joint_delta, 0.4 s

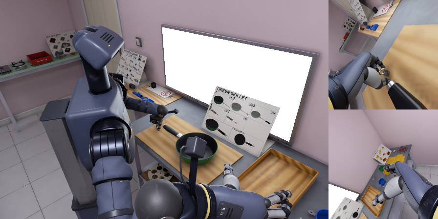R joints -2 57 71 123 85 -94 81, 370 -467 570, 64 67 -38, 68 -72 -12, 96, tips 15 -12 123, 21 106 124, 4 106 125, -13 107 122, -28 104 102. L joints -18 52 -9 104 13 -97 112, 290 520 30, -14 2 -99, 9 -100 -3, 19, tips 15 -23 124, 15 -70 125, 6 -44 75, -10 -40 66, -21 -39 60. Torso joints 816. Camera 157 -747 949, 12 84 -53, 98 -19 -7

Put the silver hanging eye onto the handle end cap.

L500500500500500500500492t500494500i500505500m500500500r500500501l500500500
